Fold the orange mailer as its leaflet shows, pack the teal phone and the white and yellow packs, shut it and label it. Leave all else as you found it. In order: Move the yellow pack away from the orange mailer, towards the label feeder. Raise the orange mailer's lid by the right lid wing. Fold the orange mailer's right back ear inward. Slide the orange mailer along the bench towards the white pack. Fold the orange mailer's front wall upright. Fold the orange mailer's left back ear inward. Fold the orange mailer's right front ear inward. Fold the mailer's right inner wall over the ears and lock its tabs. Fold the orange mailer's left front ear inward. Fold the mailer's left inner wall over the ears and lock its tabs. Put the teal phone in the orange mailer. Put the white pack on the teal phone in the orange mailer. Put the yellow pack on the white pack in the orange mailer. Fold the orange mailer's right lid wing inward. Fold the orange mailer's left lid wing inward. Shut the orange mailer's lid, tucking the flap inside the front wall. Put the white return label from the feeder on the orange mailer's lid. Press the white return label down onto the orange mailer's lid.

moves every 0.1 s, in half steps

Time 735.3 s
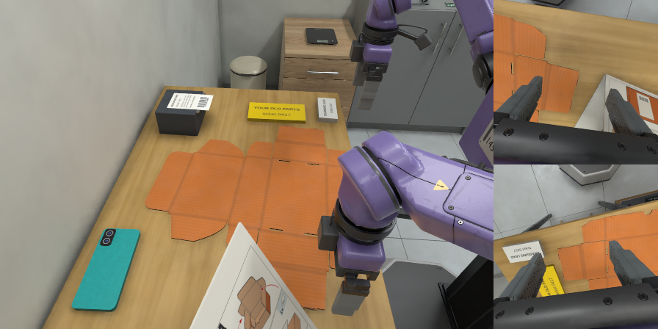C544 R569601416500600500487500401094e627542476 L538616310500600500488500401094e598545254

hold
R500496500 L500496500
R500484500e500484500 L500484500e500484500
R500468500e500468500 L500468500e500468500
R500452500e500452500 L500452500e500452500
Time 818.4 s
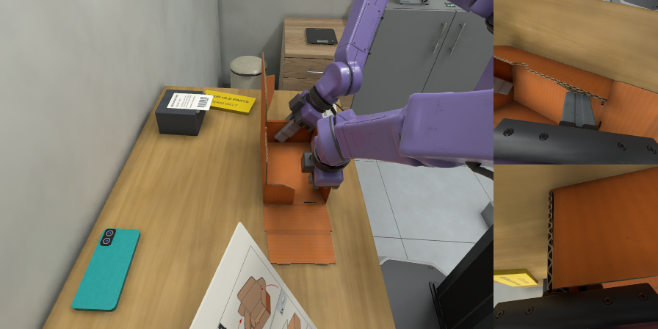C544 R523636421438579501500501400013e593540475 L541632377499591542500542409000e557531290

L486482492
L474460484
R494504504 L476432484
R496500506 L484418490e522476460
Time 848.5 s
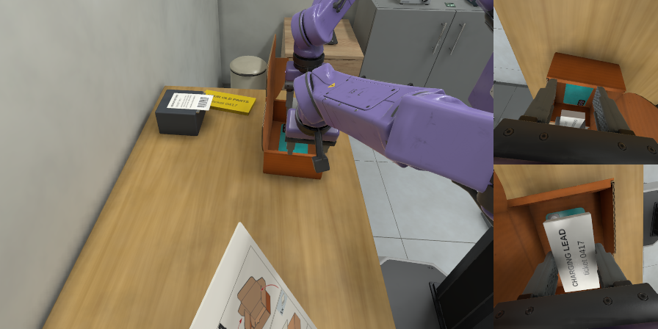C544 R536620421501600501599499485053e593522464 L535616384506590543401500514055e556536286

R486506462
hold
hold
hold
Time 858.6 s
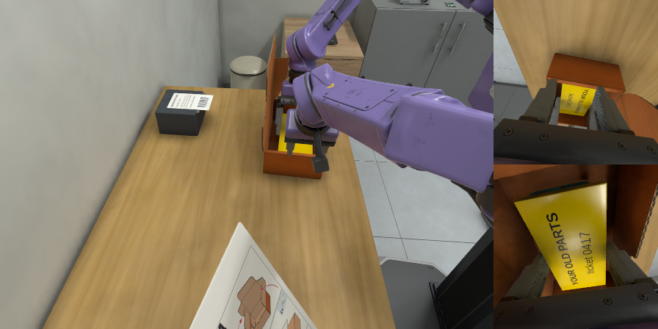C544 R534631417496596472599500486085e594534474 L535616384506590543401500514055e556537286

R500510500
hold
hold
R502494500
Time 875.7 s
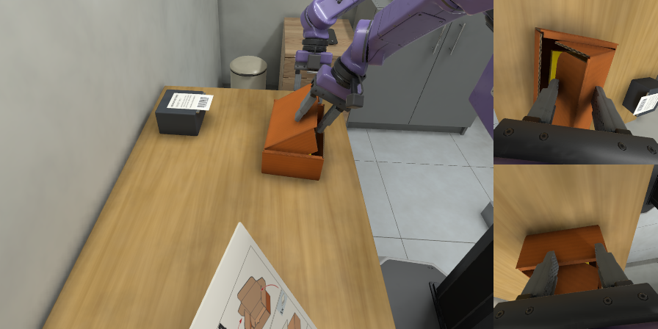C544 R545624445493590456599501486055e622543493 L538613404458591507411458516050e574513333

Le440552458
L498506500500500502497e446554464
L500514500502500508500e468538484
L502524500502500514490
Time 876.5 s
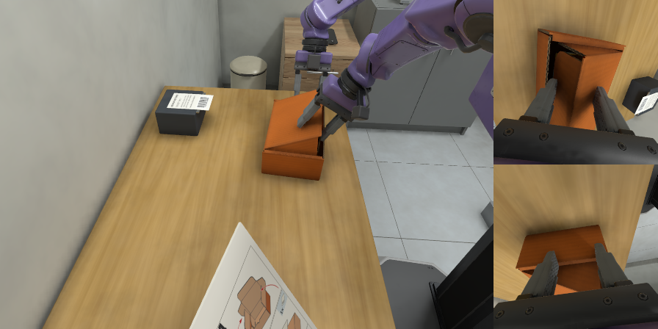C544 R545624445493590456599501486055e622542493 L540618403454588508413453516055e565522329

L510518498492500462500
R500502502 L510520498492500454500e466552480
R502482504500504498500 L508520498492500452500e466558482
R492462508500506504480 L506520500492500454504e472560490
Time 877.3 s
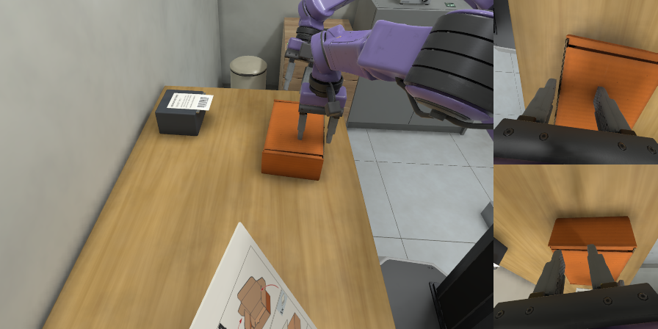C544 R531617447473585454596524487035e623544494 L543623403501600500402501517056e557538325

R364496517494486576500 L470484470504500490500
R366498513494486576500 L446460440510500498500
R366506507496488576500 L426446420516500500500e484484396
R366510503496488576500 L420450412520500502500e487492384
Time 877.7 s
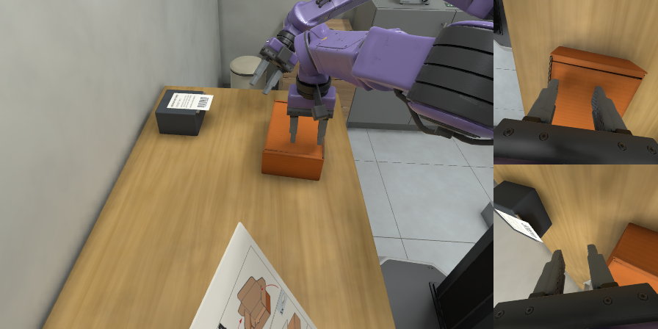C544 R507617450443563447577564494035e615553492 L535618395504600505402503518050e555537315

R366516505496488576500 L418454412524500500500e493504380
R378518509494490570500 L424458422526500502500e500508390
R422516508494496548500 L448472448518500500500
R466510508496502526500
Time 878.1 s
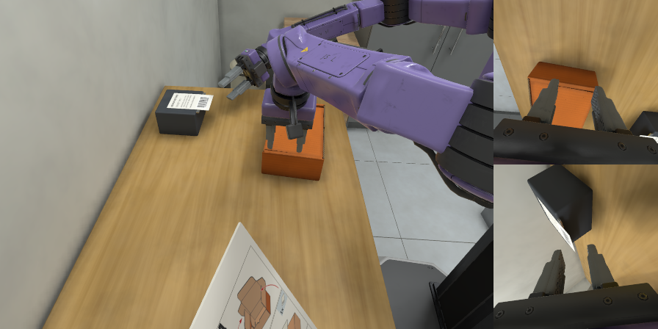C544 R485620450428536441546589497035e605574485 L522610381504598520402500518050e554538295

hold
hold
R500500500
R498500498500500500500
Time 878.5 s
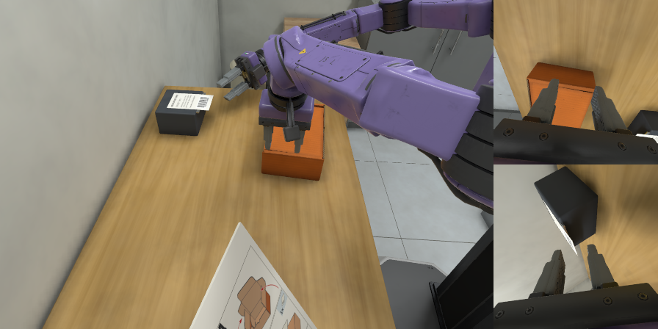C544 R485620451425532442542591496035e605576485 L522610380504598520402500518050e554538295

R496500496 L498500496500498500500
hold
L502498498
R502498502 L502500502
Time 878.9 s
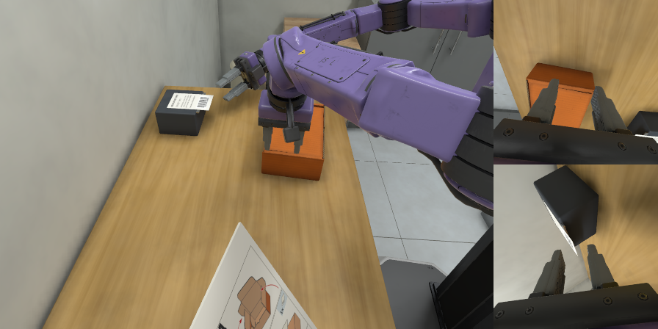C544 R484620450425532442542591496035e605576484 L521610380504598520402500517050e554538294

L502500502
hold
hold
R478500482
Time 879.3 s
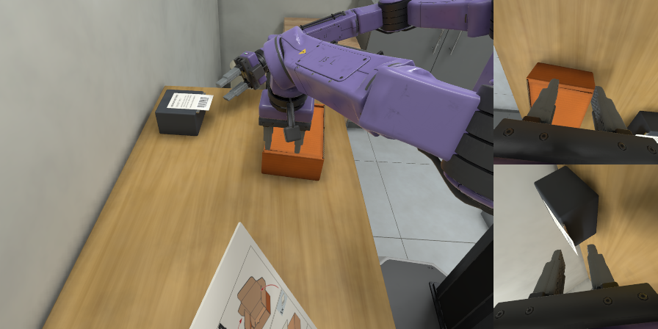C544 R484620451425532442542591496035e605576484 L522610380504598520402500517050e554538294

R456500468
R448500460
R458502470
R474502482
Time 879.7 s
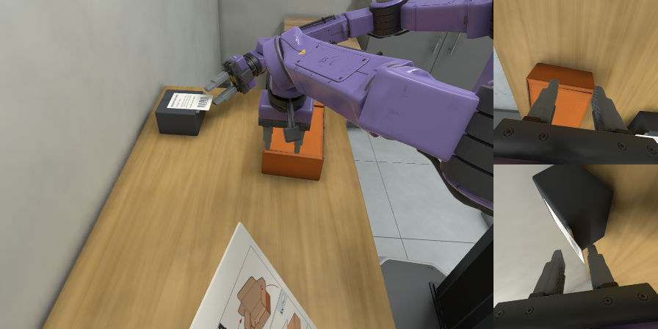C544 R476620444426532441542591496035e598577479 L521610380504598520402500517050e554538294

R488500492500502500500
hold
hold
hold
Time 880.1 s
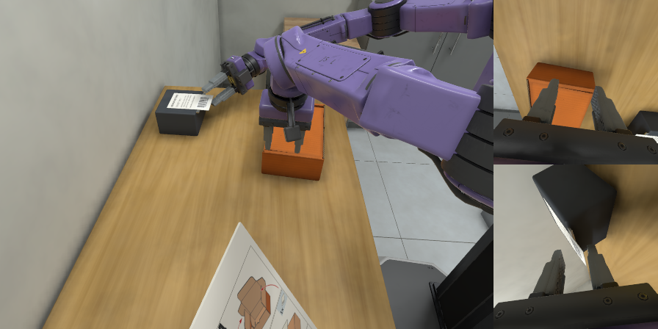C544 R475620444425532442542591496035e596577477 L522610380504598520402500517050e554538294

R500500498500500500465
hold
hold
hold
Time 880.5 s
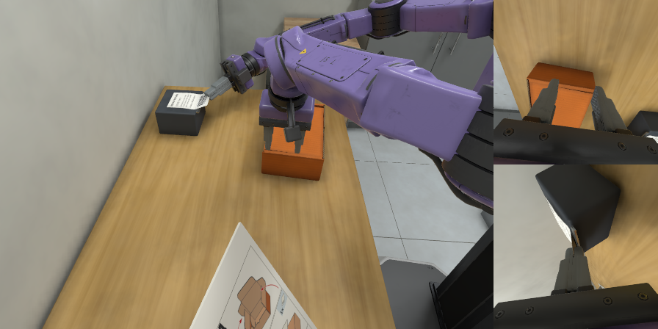C544 R475619444425532442541591496000e596577477 L522610380504598520402500517050e554538294

R502504500
R500492502500500494500
R498474502500500488500
R492448502500500480500
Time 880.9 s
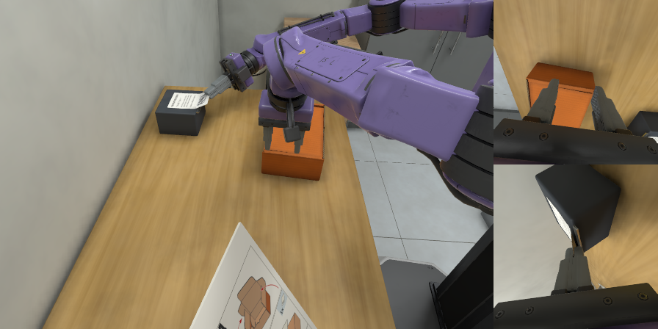C544 R475617444426535442545589496000e596575478 L521610380504598520402500517050e554538294

R486420502498500474500
R488402500498500466500
R498396498498500464500
R536424488498500472500
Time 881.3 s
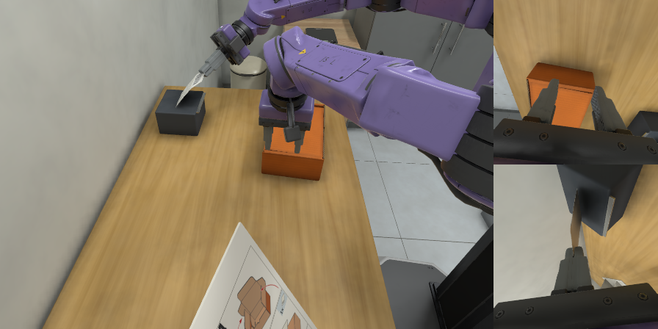C544 R473600444434547442562579494000e592560477 L521610380504598520402500517050e554538294

R580460476498502484500
R612488468498504492500
R622494463500504496500
R624496461500502496500
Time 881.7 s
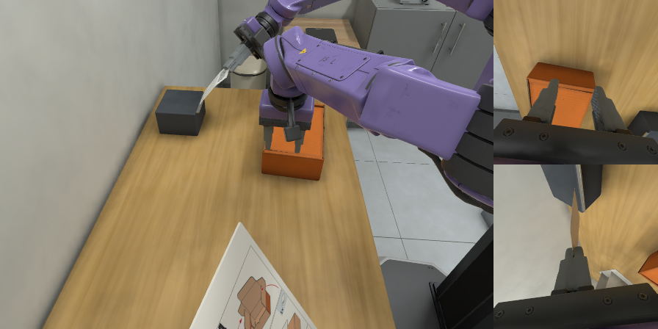C544 R492597439435551443566575492000e605550487 L522610380504598520402500517050e554538294

R622498457500502496500
R622500459498502494500e590478536
R622500459498502494500
R622500461498502494500
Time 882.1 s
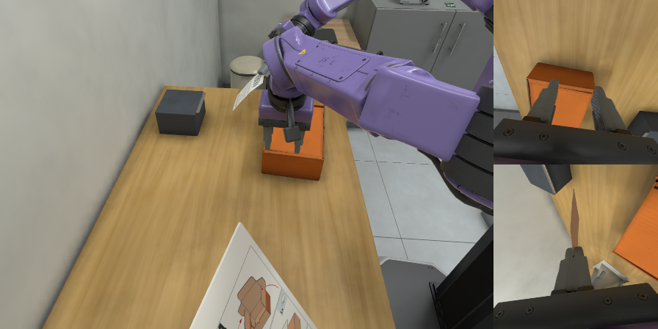C544 R514597432435552445568573490000e621544494 L521610380504598520402500517050e554538294

R622498461500504496500
R622498459500504496500
R616498459500502494500e592528516
R580500470e568540514
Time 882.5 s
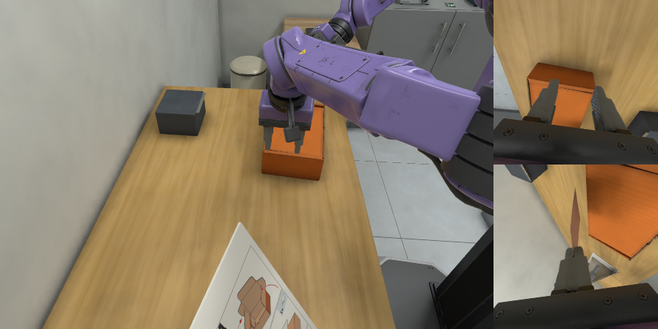C544 R535596425435554446569571488000e638543497 L522610380504598520402500517050e554538294

R538500484500500498500 L500500500
hold
hold
hold
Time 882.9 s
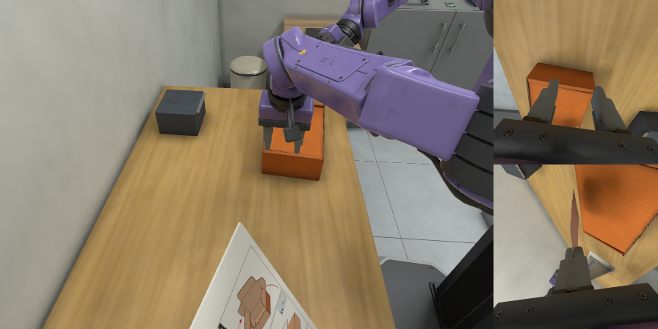C544 R537597424436554446570571488000e642547497 L521610380504598520402500517050e554538294

hold
hold
hold
R502500500
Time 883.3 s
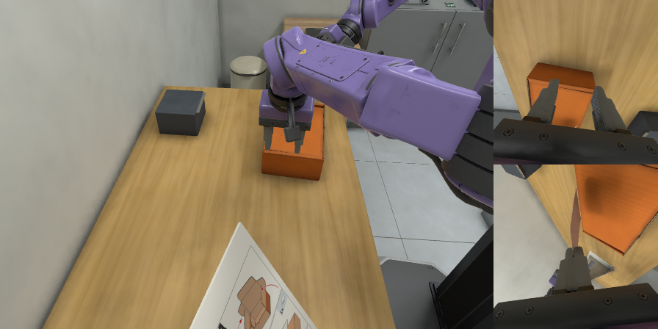C544 R538597424436554446570571488000e642547497 L521610380504598520402500517050e554538294

hold
hold
hold
hold
hold
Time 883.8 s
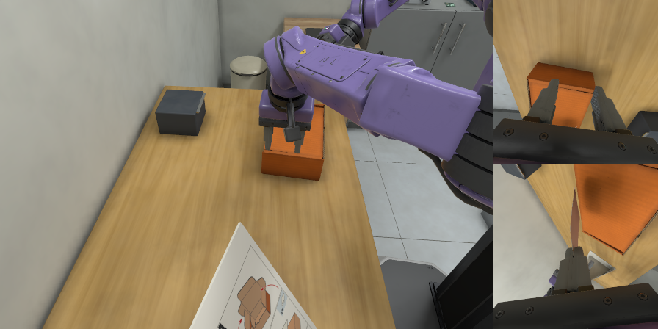C544 R538596424436554446570571488000e642548497 L522610380504598520402500517050e554538294

R496520496
R496538492
R510552490
R526552492
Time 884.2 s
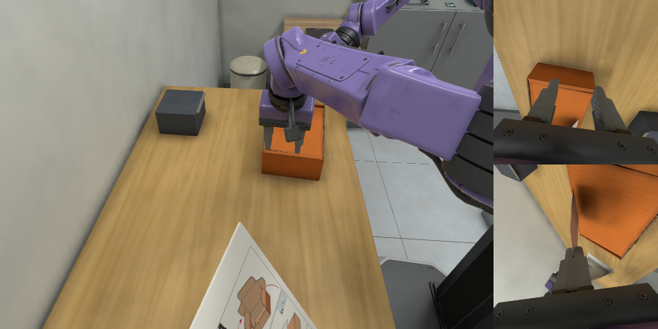C544 R538602423436555446570571488000e639544497 L521610380504598520402500517050e554538294

R536552492498502500500
R538550494
R530550496
R522550496
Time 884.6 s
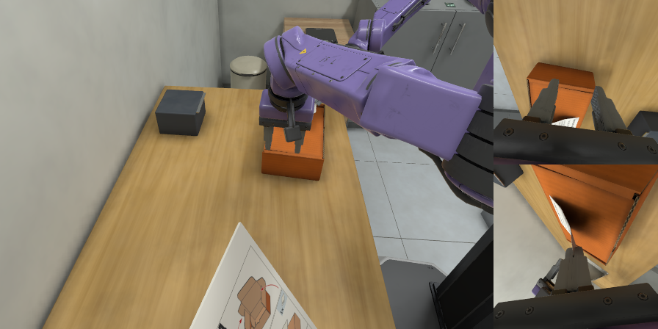C544 R544611422435554446570571487000e643552498 L522610380504598520402500517050e554538294

R514544496
R508536498502500500512
R506522498
R504510500500500500500
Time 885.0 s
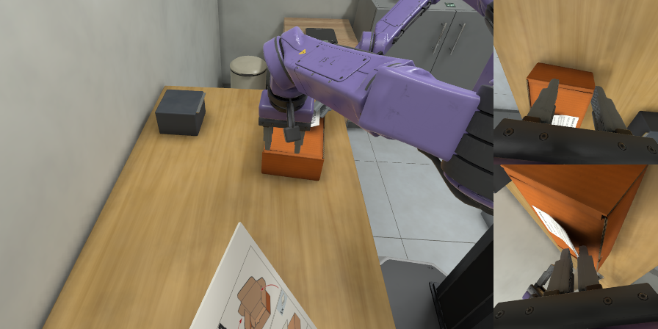C544 R546618422435554446570571488012e642554498 L521610380504598520402500517050e554538294

hold
R502500506
R514498516502502500500e558564496
R528492520500500500500e612634480 L502502504500500500460
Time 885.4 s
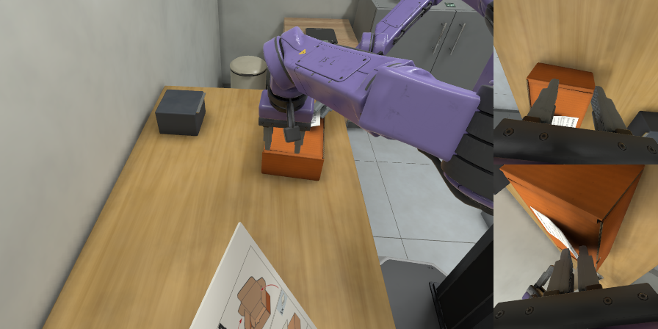C544 R547618423435554447569571487012e645557498 L521610380504598520402500517050e554538294

R534476532e624644463 L512508536494500502460
R526458546498496498500e594596462 L524516574488500506460
R504468556502500480500 L532524602484500506480
R480490556506504458540 L534526612484500506500
